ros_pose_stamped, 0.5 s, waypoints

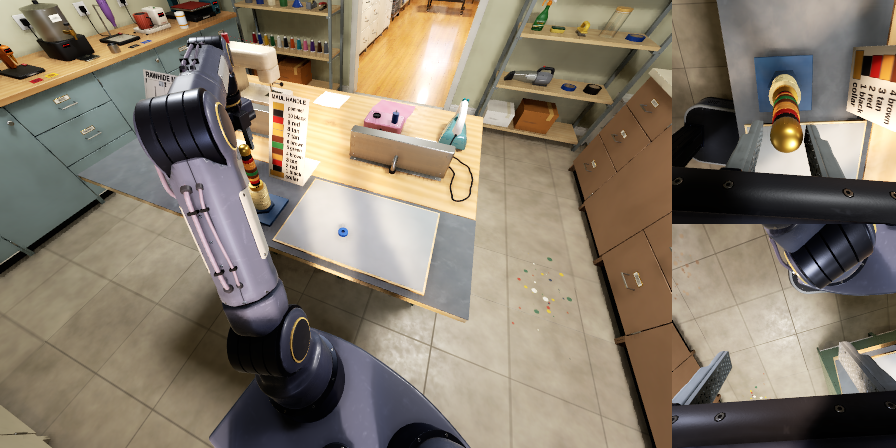R 179 -279 350, 0 0 -100, 0 100 0, 110. L 367 591 247, 1 0 -100, 100 9 1, 42. Camera 33 44 652, 51 36 -78, 57 -82 0
right_pose: {position: {x: 0.1787, y: -0.2785, z: 0.3499}, orientation: {x: 0.000, y: -1.000, z: 0.001, w: 0.001}}
right_gripper: {position: 0.1100}
left_pose: {position: {x: 0.3668, y: 0.5915, z: 0.2472}, orientation: {x: 0.674, y: 0.739, z: 0.001, w: 0.003}}
left_gripper: {position: 0.0419}

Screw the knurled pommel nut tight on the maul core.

right_pose: {position: {x: 0.1788, y: -0.2788, z: 0.3499}, orientation: {x: 0.000, y: -1.000, z: 0.000, w: 0.001}}
left_pose: {position: {x: 0.3674, y: 0.5908, z: 0.2473}, orientation: {x: 0.207, y: 0.978, z: 0.002, w: 0.001}}
